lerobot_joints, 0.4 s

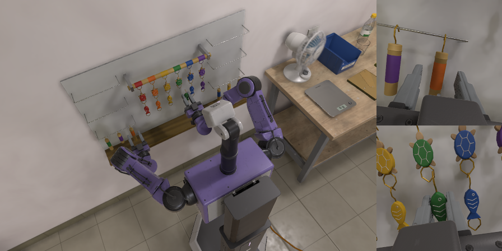R joints 130 9 37 119 -30 116 -76, 583 -73 313, 97 -2 26, -2 -100 0, 23. L joints 106 26 14 102 -63 115 -56, 622 270 137, 96 -1 26, -1 -100 0, 52. Torso joints 669. Base. Camera -372 308 1445, 55 -21 -81, -47 -88 -9
{"right_j1.pos": 129.8, "right_j2.pos": 8.9, "right_j3.pos": 37.1, "right_j4.pos": 119.0, "right_j5.pos": -29.8, "right_j6.pos": 116.2, "right_j7.pos": -75.6, "right_grip.pos": 25, "left_j1.pos": 106.1, "left_j2.pos": 25.6, "left_j3.pos": 14.4, "left_j4.pos": 102.0, "left_j5.pos": -63.2, "left_j6.pos": 114.7, "left_j7.pos": -56.0, "left_grip.pos": 56, "t1.pos": 668.5, "forward.pos": 0.0, "left.pos": 0.0, "turn_left.pos": 0.0}

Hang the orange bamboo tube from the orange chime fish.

{"right_j1.pos": 125.9, "right_j2.pos": 8.5, "right_j3.pos": 39.1, "right_j4.pos": 110.9, "right_j5.pos": -27.5, "right_j6.pos": 109.2, "right_j7.pos": -74.8, "right_grip.pos": 20, "left_j1.pos": 106.0, "left_j2.pos": 24.9, "left_j3.pos": 15.8, "left_j4.pos": 97.5, "left_j5.pos": -59.2, "left_j6.pos": 108.5, "left_j7.pos": -52.1, "left_grip.pos": 37, "t1.pos": 668.4, "forward.pos": 0.0, "left.pos": 0.0, "turn_left.pos": 0.0}
